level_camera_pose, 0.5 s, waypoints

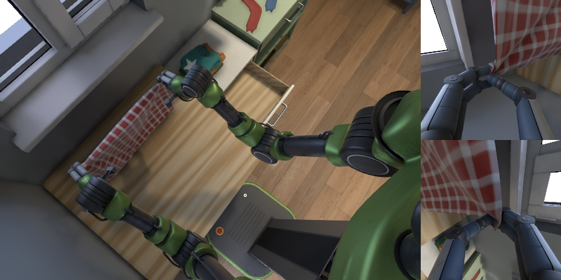R -148 849 477, -69 48 53, -38 -87 30, 0, tips 0 -2 141, 12 5 145, -12 4 144. L -407 849 143, -69 48 53, 27 86 -43, 0, tips 0 2 140, 12 -9 145, -12 -2 143. Base. Camera 1918, 3 96 28, 100 -3 0
R463712369431548553462413530000t500500500i500500500m500500500 L398712286431548553527586457000t500500500i500500500m500500500 B500500500

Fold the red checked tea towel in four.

R472722362433553551458416533000t500515492i500486493m500486493 L408722279433555551532582453000t500486492i500517492m500509495
